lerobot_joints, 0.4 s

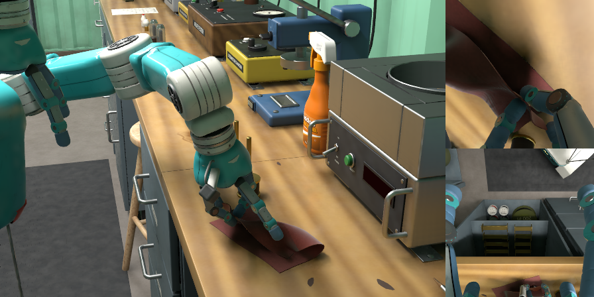R joints 136 39 -83 67 127 -107 -28, 455 -65 1086, 0 0 -100, 0 100 0, 126, tips 0 -73 123, 72 0 123, 0 72 123, -72 0 123. L joints 114 26 -86 42 -87 99 -77, 637 154 910, 11 25 -96, -38 -88 -28, 0, tips 0 10 125, 97 0 107, 0 -1 118, -48 0 123. Torso joints 249. Camera 1034 -528 1345, -48 79 -38, 85 52 -1
{"right_j1.pos": 135.9, "right_j2.pos": 38.8, "right_j3.pos": -83.1, "right_j4.pos": 66.7, "right_j5.pos": 127.4, "right_j6.pos": -106.6, "right_j7.pos": -28.4, "right_grip.pos": 100, "right_thumb_x.pos": 0.0, "right_thumb_y.pos": -72.5, "right_thumb_z.pos": 123.2, "right_index_x.pos": 72.4, "right_index_y.pos": 0.0, "right_index_z.pos": 123.3, "right_middle_x.pos": 0.0, "right_middle_y.pos": 72.4, "right_middle_z.pos": 123.3, "right_ring_x.pos": -72.4, "right_ring_y.pos": 0.0, "right_ring_z.pos": 123.3, "left_j1.pos": 113.6, "left_j2.pos": 26.5, "left_j3.pos": -85.8, "left_j4.pos": 41.6, "left_j5.pos": -86.5, "left_j6.pos": 99.5, "left_j7.pos": -76.8, "left_grip.pos": 0, "left_thumb_x.pos": 0.0, "left_thumb_y.pos": 10.1, "left_thumb_z.pos": 124.6, "left_index_x.pos": 96.8, "left_index_y.pos": 0.0, "left_index_z.pos": 107.4, "left_middle_x.pos": 0.0, "left_middle_y.pos": -1.4, "left_middle_z.pos": 117.8, "left_ring_x.pos": -47.7, "left_ring_y.pos": 0.0, "left_ring_z.pos": 123.1, "t1.pos": 249.4}

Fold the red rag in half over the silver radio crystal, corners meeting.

{"right_j1.pos": 135.9, "right_j2.pos": 38.8, "right_j3.pos": -83.1, "right_j4.pos": 66.7, "right_j5.pos": 127.4, "right_j6.pos": -106.6, "right_j7.pos": -28.4, "right_grip.pos": 100, "right_thumb_x.pos": 0.0, "right_thumb_y.pos": -72.5, "right_thumb_z.pos": 123.2, "right_index_x.pos": 72.3, "right_index_y.pos": 0.0, "right_index_z.pos": 123.3, "right_middle_x.pos": 0.0, "right_middle_y.pos": 72.3, "right_middle_z.pos": 123.3, "right_ring_x.pos": -72.3, "right_ring_y.pos": 0.0, "right_ring_z.pos": 123.3, "left_j1.pos": 113.6, "left_j2.pos": 26.0, "left_j3.pos": -85.8, "left_j4.pos": 40.8, "left_j5.pos": -86.6, "left_j6.pos": 99.4, "left_j7.pos": -77.0, "left_grip.pos": 0, "left_thumb_x.pos": 0.0, "left_thumb_y.pos": 3.7, "left_thumb_z.pos": 121.5, "left_index_x.pos": 98.3, "left_index_y.pos": 0.0, "left_index_z.pos": 105.9, "left_middle_x.pos": 0.0, "left_middle_y.pos": 2.1, "left_middle_z.pos": 116.5, "left_ring_x.pos": -47.8, "left_ring_y.pos": 0.0, "left_ring_z.pos": 123.0, "t1.pos": 249.5}
